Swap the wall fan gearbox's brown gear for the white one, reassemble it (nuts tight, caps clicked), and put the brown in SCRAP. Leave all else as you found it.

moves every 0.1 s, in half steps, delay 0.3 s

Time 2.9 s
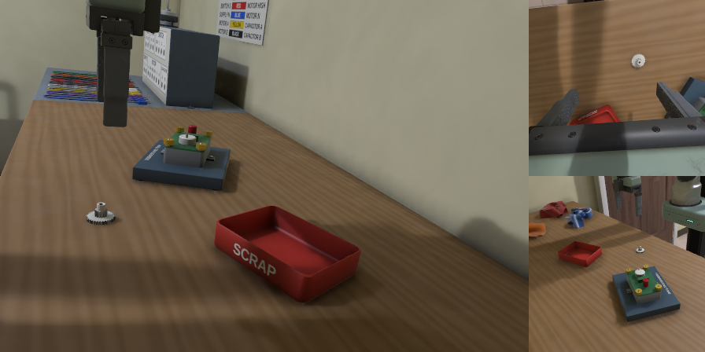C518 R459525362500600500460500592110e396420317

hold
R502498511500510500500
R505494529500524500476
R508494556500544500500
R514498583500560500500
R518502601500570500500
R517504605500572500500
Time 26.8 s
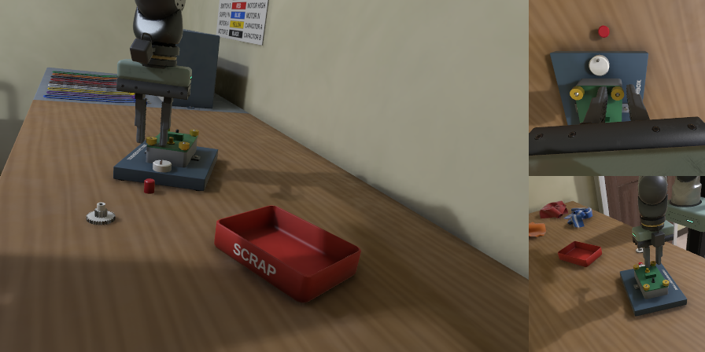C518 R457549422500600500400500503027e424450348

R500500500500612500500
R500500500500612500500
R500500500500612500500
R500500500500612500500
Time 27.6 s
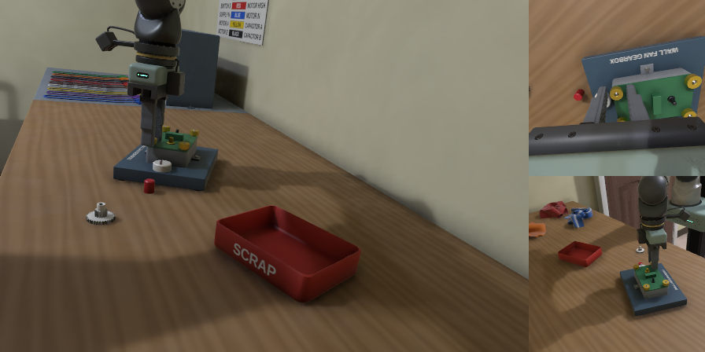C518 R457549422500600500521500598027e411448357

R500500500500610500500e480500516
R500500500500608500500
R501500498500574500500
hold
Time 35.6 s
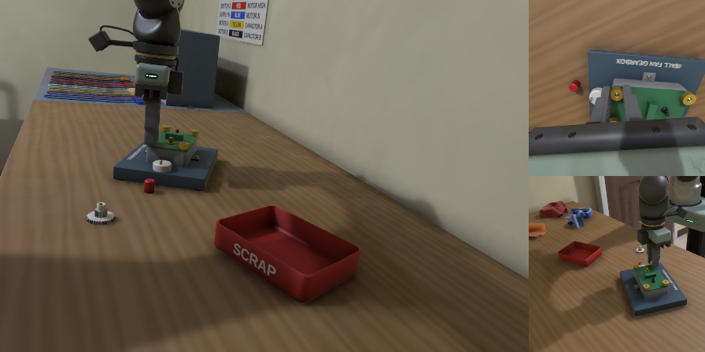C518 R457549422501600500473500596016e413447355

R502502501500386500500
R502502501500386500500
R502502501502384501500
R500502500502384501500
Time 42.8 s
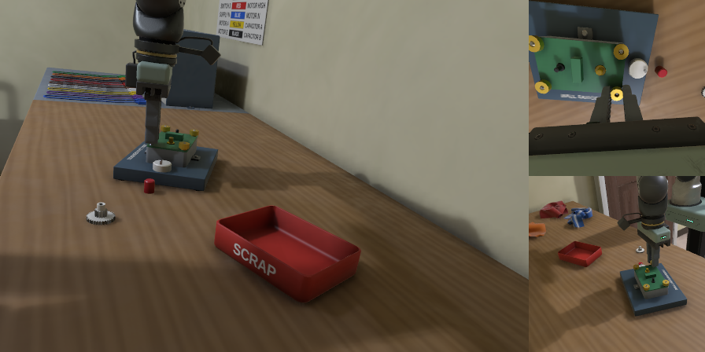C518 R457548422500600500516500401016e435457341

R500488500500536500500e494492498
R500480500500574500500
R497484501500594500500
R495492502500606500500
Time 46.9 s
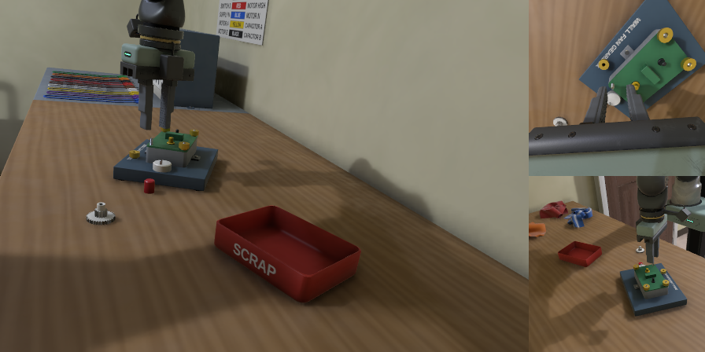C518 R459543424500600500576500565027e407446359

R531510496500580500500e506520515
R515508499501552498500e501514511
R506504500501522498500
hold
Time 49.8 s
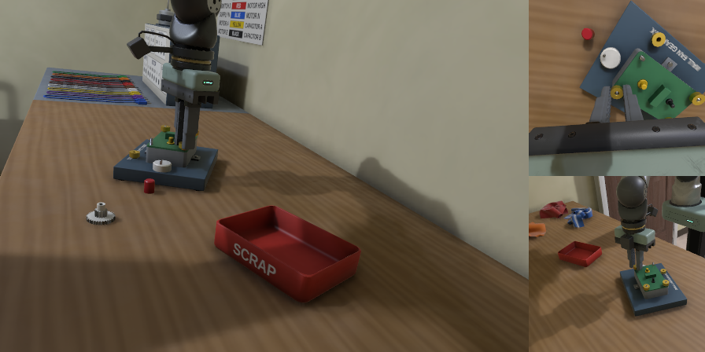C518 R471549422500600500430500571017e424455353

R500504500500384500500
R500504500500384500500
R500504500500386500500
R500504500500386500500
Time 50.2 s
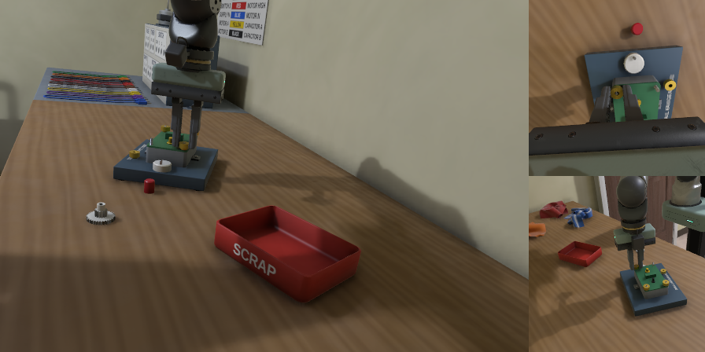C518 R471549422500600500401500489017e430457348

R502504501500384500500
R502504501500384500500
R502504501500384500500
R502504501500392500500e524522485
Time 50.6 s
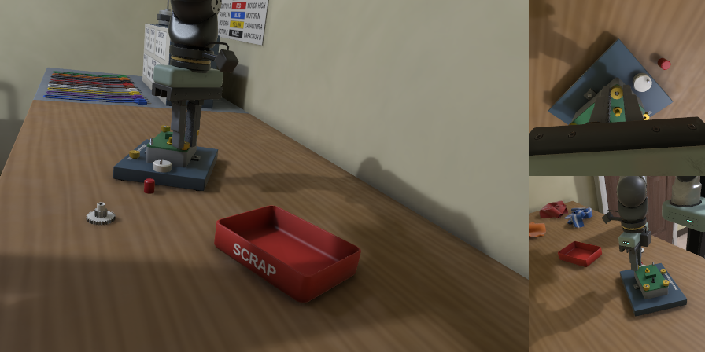C518 R471549422500600500446500416017e435460344

R502504501500434500500
hold
R502504501500498500500
hold
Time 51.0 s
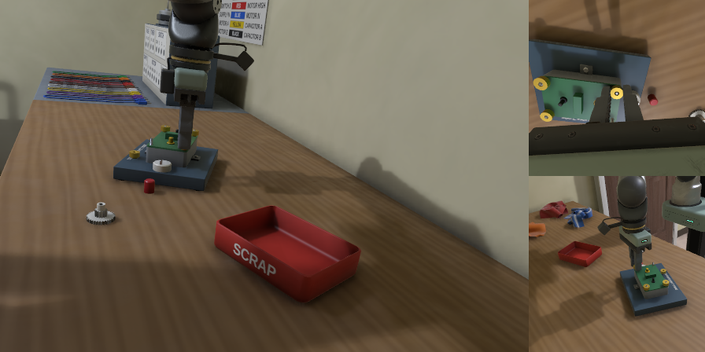C518 R471549422500600500530500405017e439464341

R500500500
hold
hold
hold
R500500500500500500510
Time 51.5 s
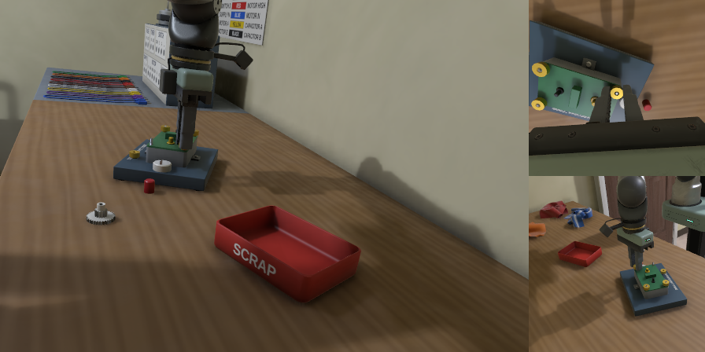C518 R471549422500600500539500408017e440465341

hold
hold
hold
R500500500500504500500
R502502501500540500500
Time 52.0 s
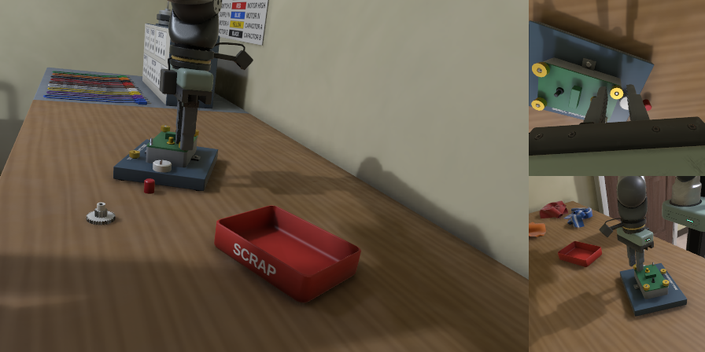C518 R471549422500600500539500408027e440465341

R502502501500584500500
R499502502500606500500
R500502500500612500500
R500500500500614500500
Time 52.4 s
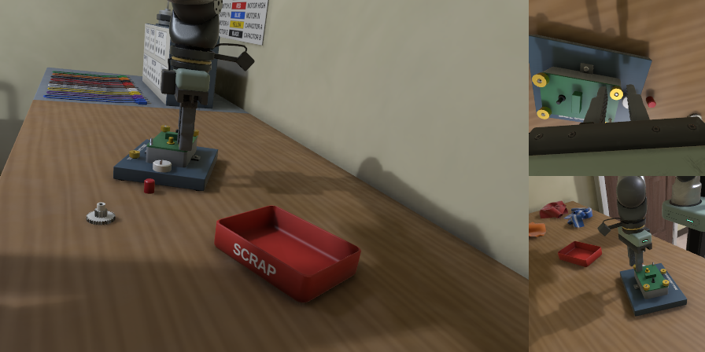C518 R471549422500600500518500402027e439464341

R501500498500614500500
R500498500500612500500
R500500500500610500500e484490516
R500500500500612500500
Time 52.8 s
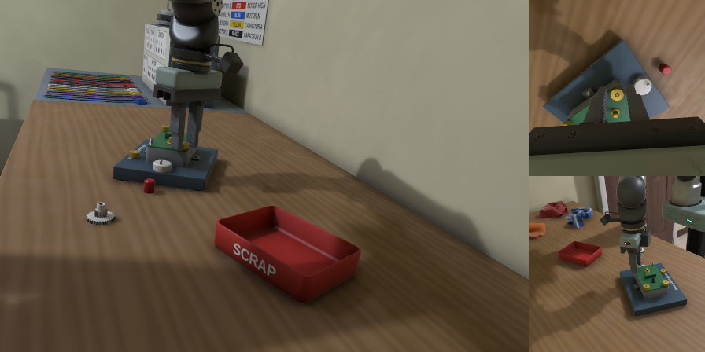C518 R471549422500600500436500423027e435460345

R500500500500612500500
R500500500499612502500
R500500500499612502500
R500500500500612500500
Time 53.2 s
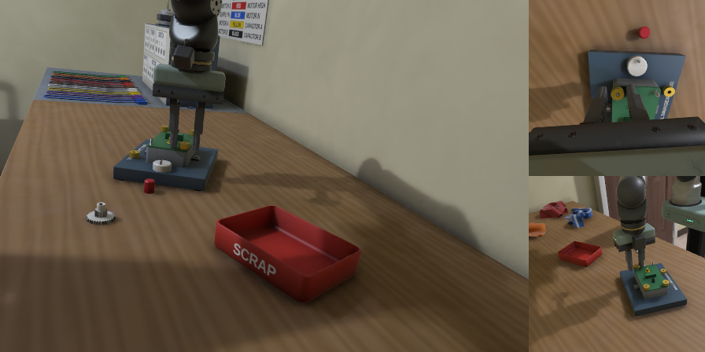C518 R471549422500600501401500489027e430457348

R499500502500612500500
R500500500500612500500
R500500500498612499500
R500500500500612500500
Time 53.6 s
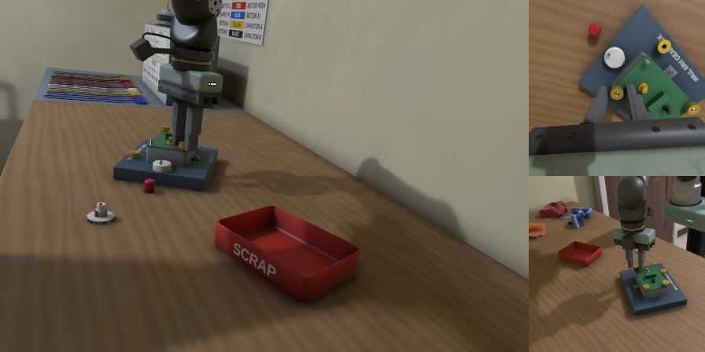C518 R471549422500600500435500576027e425455352

R500500500500612500500
R501498498500612500500e482498515
R500500500500612500500
R500500500500612500500
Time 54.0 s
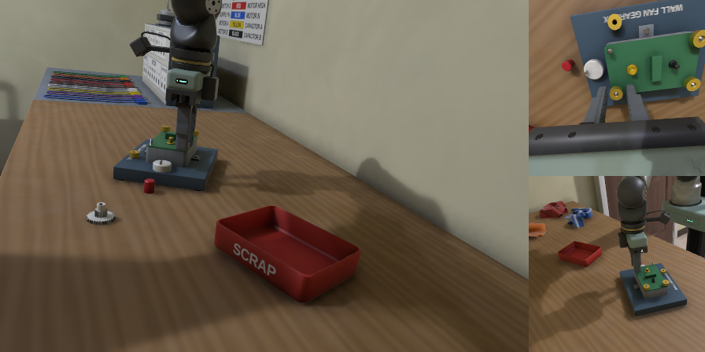C518 R471549422500600500517500599027e420454357

R499500502500612500500
R500500500500612500500
R501500498500610500500
R500500500500574500500
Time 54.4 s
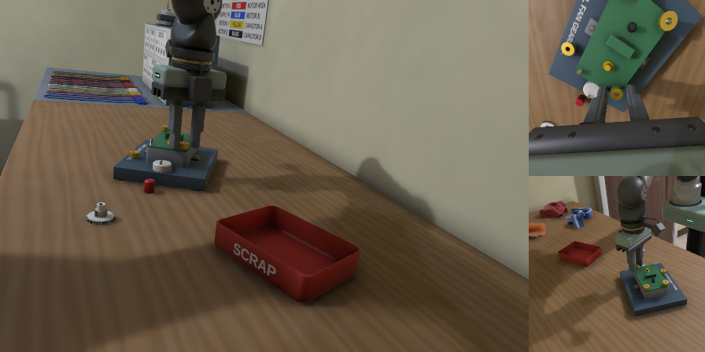C518 R471549422500600500586500550027e415454361

R500500500500528500500
hold
hold
R499500502500498500474
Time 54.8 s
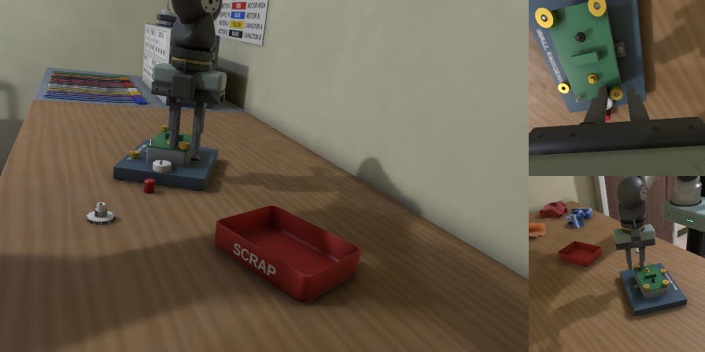C518 R471549422500600500599500487027e411455364

hold
hold
hold
R500502500500498500500
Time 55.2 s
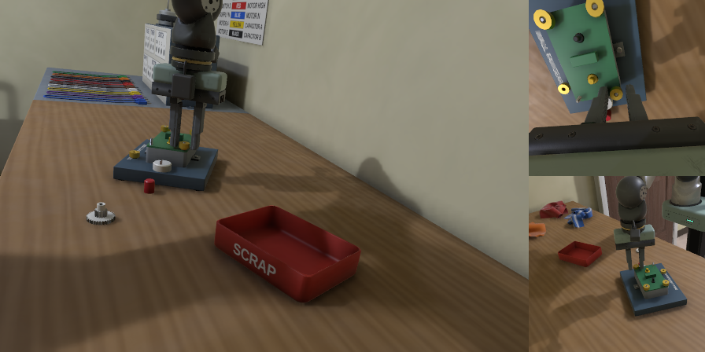C518 R471549422500600500599500487016e411455365

R501502498500460500500
R501502498500412500500
R501502498500390500500
R501502498500386500500
R501502498500384500500
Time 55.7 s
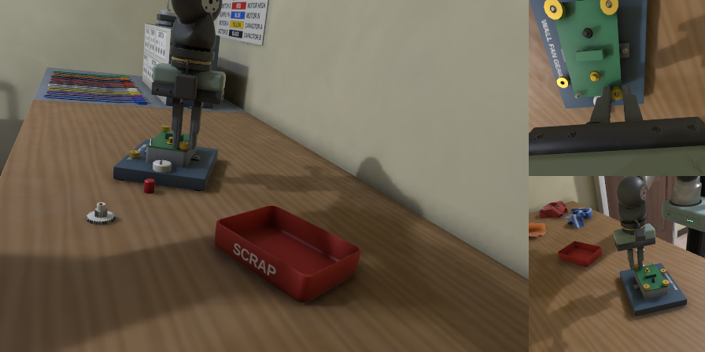C518 R471549422500600500600500510016e411455364

R503502499500384500500
R502502501500384500500e529502476
R502502501500384500500
R502502501500384500500
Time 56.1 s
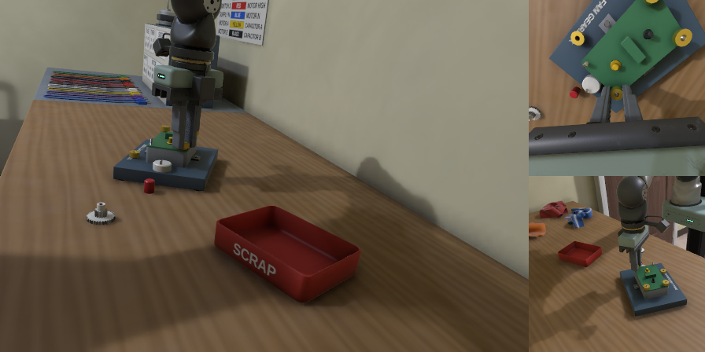C518 R471549422500600500555500583016e416454360

R502502501500386500500
R502502501500386500500
R502502501500384500500
R502502501500384500500
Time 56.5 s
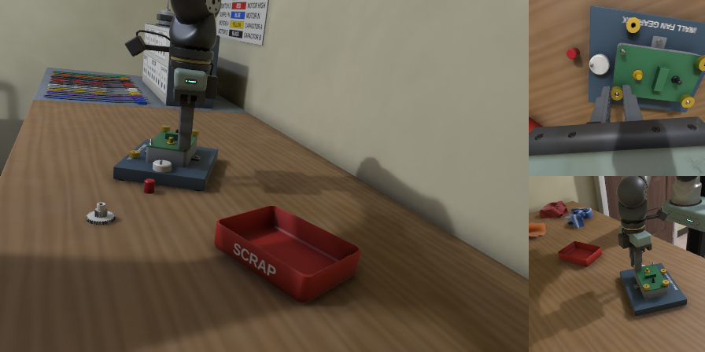C518 R471549422500600500469500595016e422454355

R502502501500384500500
R502502501500384500500
R501502503500384500500
R501502503500384500500
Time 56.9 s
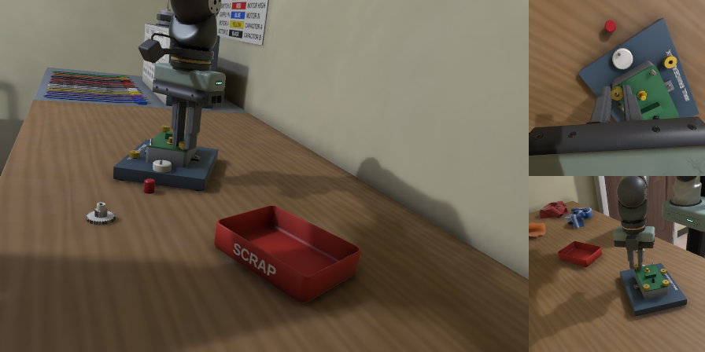C518 R471549422500600500406500535016e427456351

R499502502499384502500e528520480
R499502502499386502500
R500502500502386501500
R500502500502384501500
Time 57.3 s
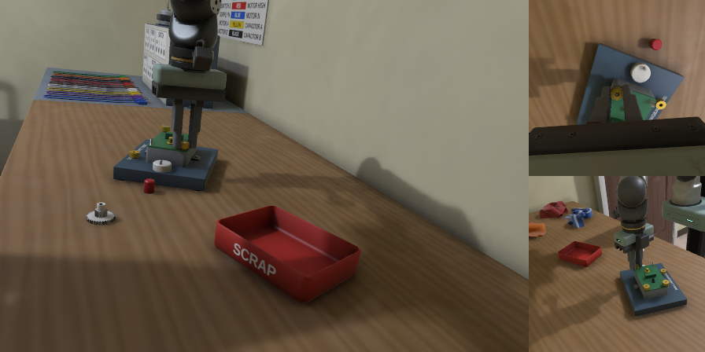C518 R471549422500600500414500448016e431458347

R500502500500386500511
R500502500500424500500
R499502502500476500500
R500500500500536500500
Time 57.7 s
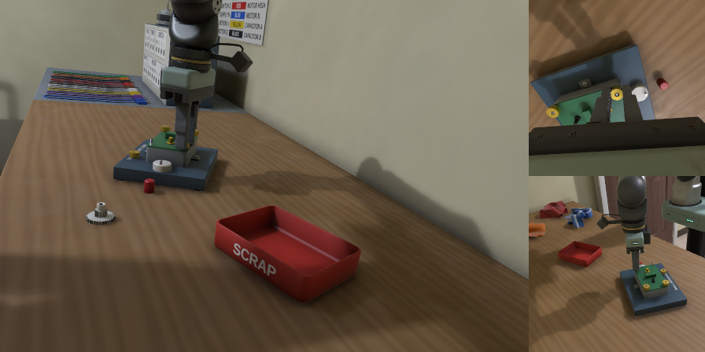C518 R471549422500600500486500401017e437462343

R500500500500588500500
R499500502500612500500
R499500502500616500500
R500500500500614500500e483488511
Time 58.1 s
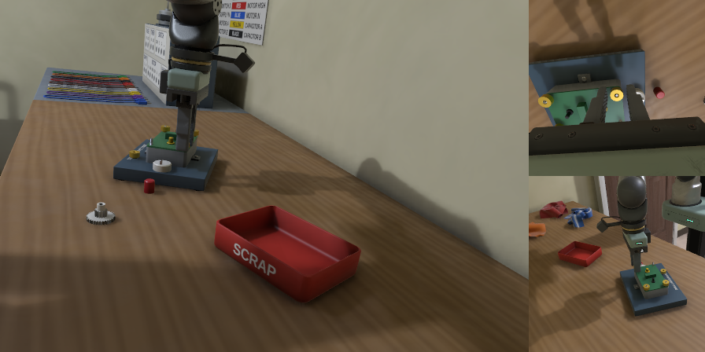C518 R471549422500600500487500401027e438463343

R500498500500616500500
R500500500500616500500
R500500500500616500500
R501500498500614500500
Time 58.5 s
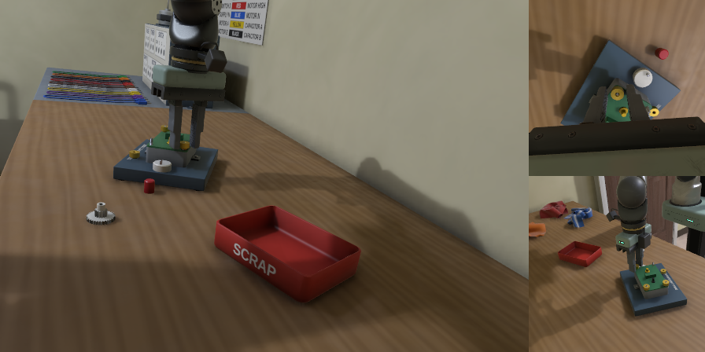C518 R471549422500600500415500448027e433459346

R500500500500614500500
R497500501500616500500
R500500500500616500500
R500500500500616500500
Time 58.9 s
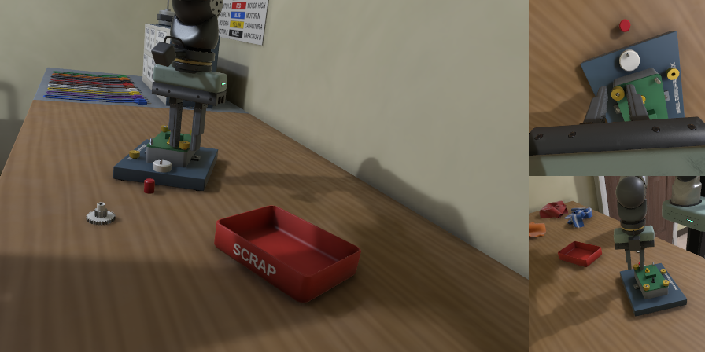C518 R471549422500600500406500534027e428457350

R500500500500616500500
R500500500500614500500
R500500500500614500500
R500498500500614500500
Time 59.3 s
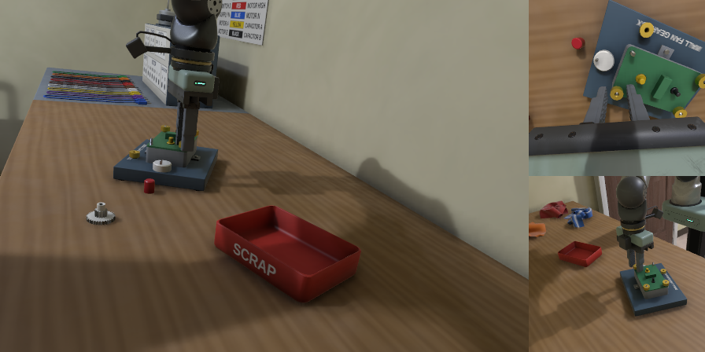C518 R471549422500600500469500595027e423455354

R500500500500616500500e482500515
R500500500500616500500
R500500500500614500500
R500500500498614499500
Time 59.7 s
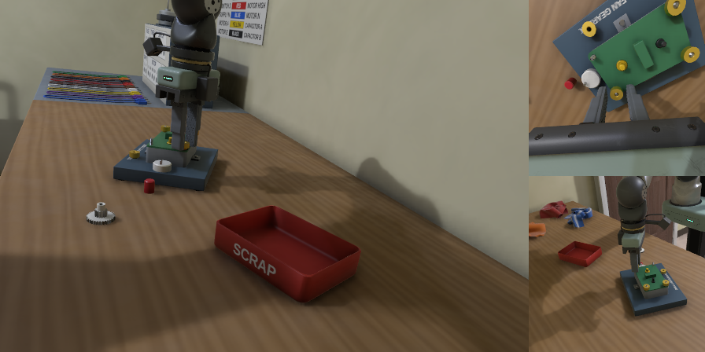C518 R471549422500600500555500584027e417454359

R500502500498612499500
R500500500500576500500
R500500500500528500500
R501500498
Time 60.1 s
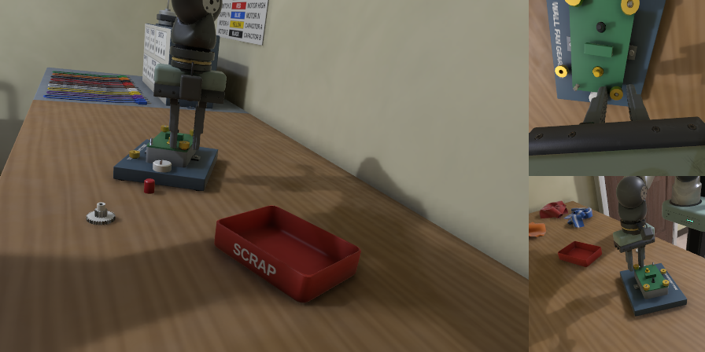C518 R471549422500600500599500510027e413455363

hold
hold
hold
R500500500500500500473
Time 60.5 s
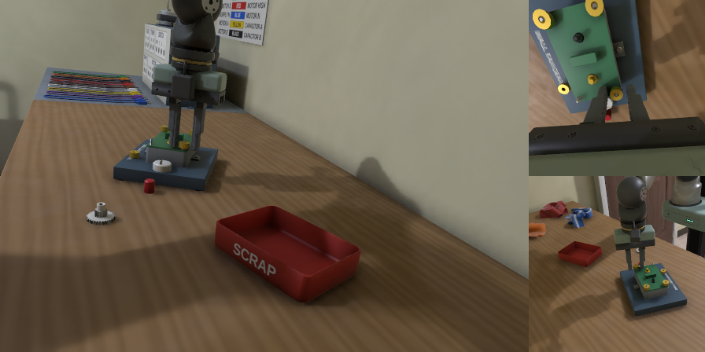C518 R471549422500600500599500487027e411455365

hold
hold
hold
R502500501500482500500
R502500501500436500500
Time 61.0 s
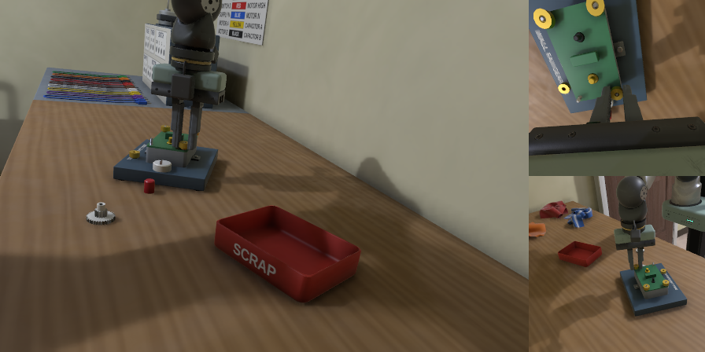C518 R471549422500600500599500487016e411455365

R502500501500398500500
R500500500500386500500
R500500500502384501500
R500500500502384501500
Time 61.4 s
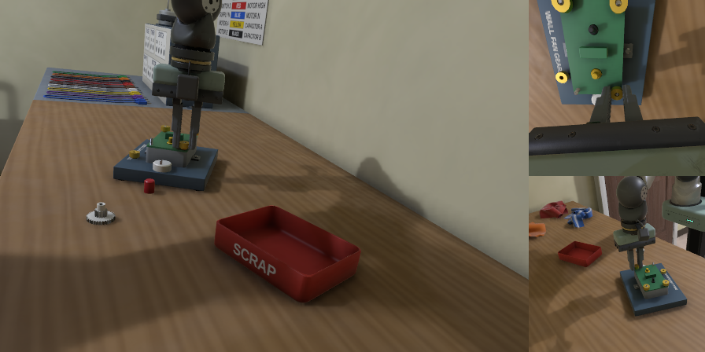C518 R471549422500600499598500520016e412455364

R500500500500384500500
R500500500500384500500
R500500500500384500500
R500500500500384500500e529506476
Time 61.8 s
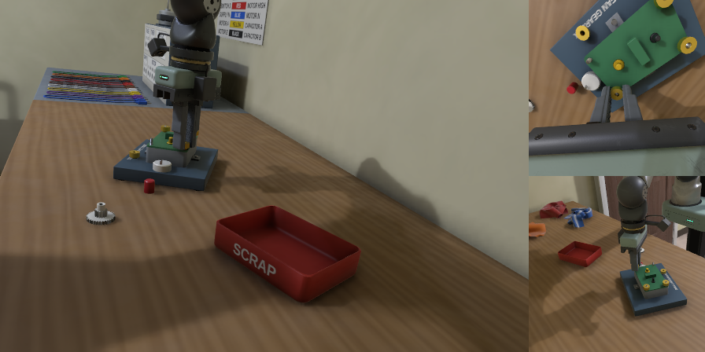C518 R471549422500600500545500589016e417454359

R500500500499386502500
R500500500499386502500
R500500500500384500500
R500500500500384500500
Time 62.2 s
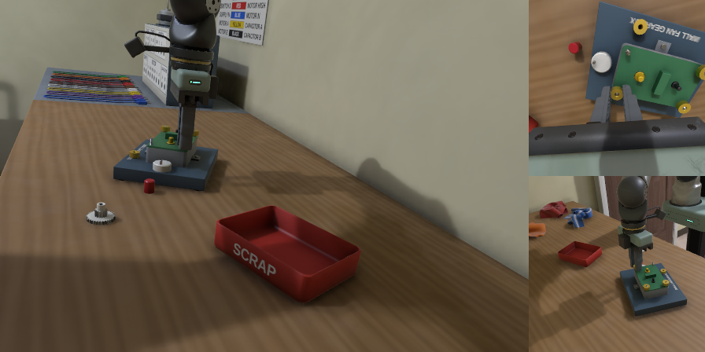C518 R471549422500600500459500591016e422454354

R500502500500384500500
R500502500500384500500
R500502500500384500500
R500502500500386500500
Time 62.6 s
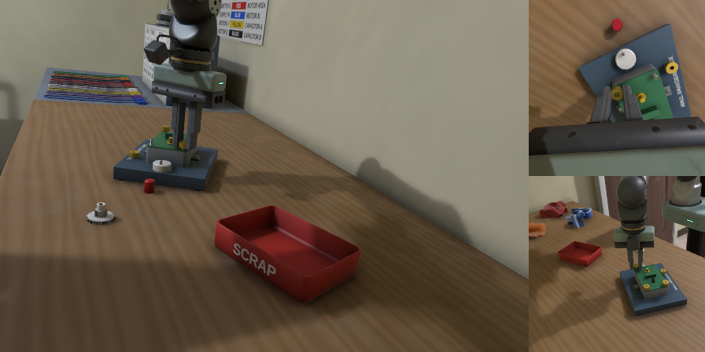C518 R471549422500600500403500524016e427456350

R500502500500386500500
R500502500500384500500
R500502500500384500500e527520482
R502502501500386500500
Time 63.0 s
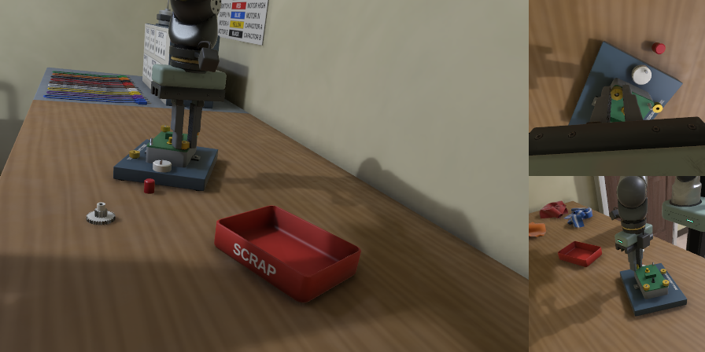C518 R471549422500600500420500440016e432459346

R502502501500404500511
R502502501500448500500
hold
hold
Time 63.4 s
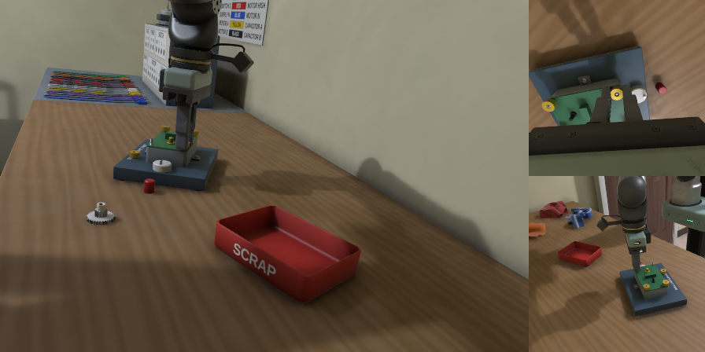C518 R471549422500600500486500401016e437462343

R498500499499520502500
R498500499500566500500
R500500500500602500500
R499498502500614500500
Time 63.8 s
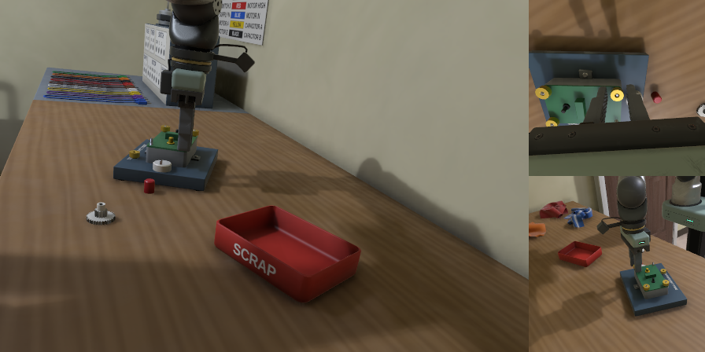C518 R471549422500600500507500400027e439463342

R500500500500614500500
R500498500500614500500
R500500500500616500500
R500500500500616500500e482490515
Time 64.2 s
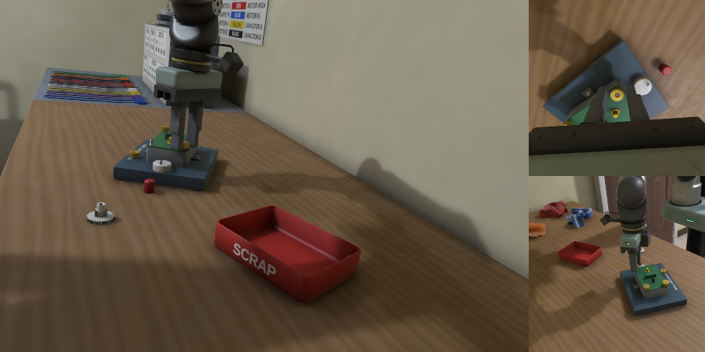C518 R471549422500600500436500423027e435460345

R500500500500616500500
R500500500499616502500
R499500502500614500500
R501500498500614500500
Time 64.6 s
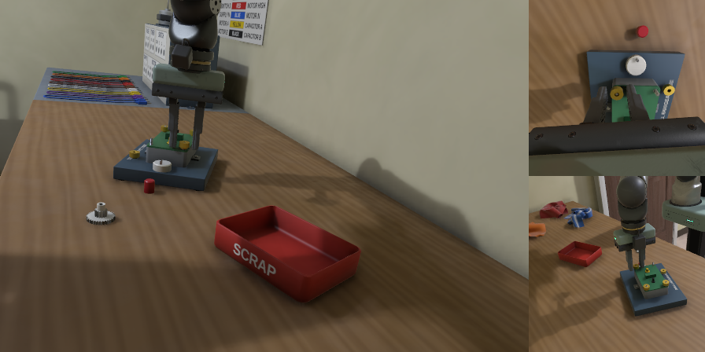C518 R471549422500600500400500502027e430457348

R500500500500616500500
R500500500500616500500
R500500500500614500500
R500500500500614500500
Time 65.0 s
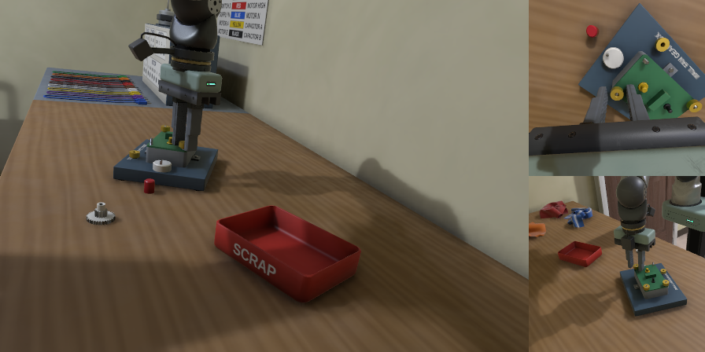C518 R471549422500600500439500579027e425455352

R500500500500616500500
R500500500500616500500
R500500500500614500500e482500515
R500500500500614500500
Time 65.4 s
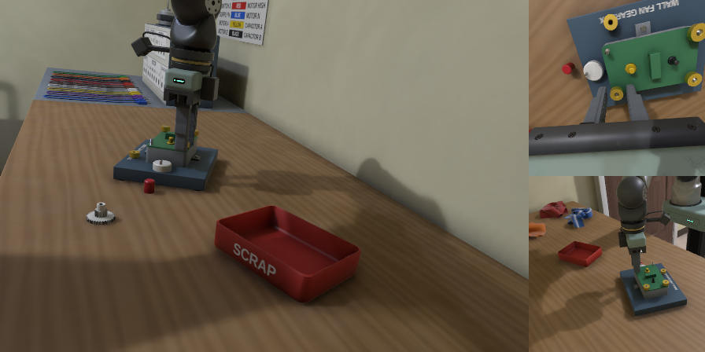C518 R471549422500600500524500597027e419454357

R501500498500616500500
R499500502500616500500
R500500500500596500500
R500500500500550500500
